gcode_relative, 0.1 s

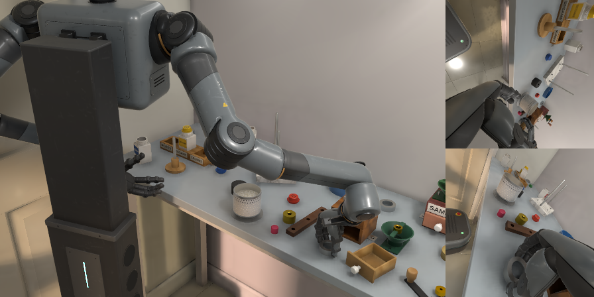R 89 -601 20, -1 -1 -100, 82 58 -1, 46, tips 16 13 124, 26 75 125, 6 77 125, -13 41 67. L 99 -67 143, 20 -91 35, -35 27 90, 96, tips 17 13 122, 29 -106 123, 6 -107 125, -18 -107 121. Base. Camera -967 -680 818, 84 30 -45, 34 -94 0

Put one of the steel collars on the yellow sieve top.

T1 G91 G1 X1.2 Y1.5 Z12.5 A0.0 B0.0 C0.7 S28.2
T1 M100 (thumb) 0.0 3.4 -0.5
T1 M100 (index) -0.5 -2.3 0.0
T1 M100 (middle) 0.0 -1.8 -0.5
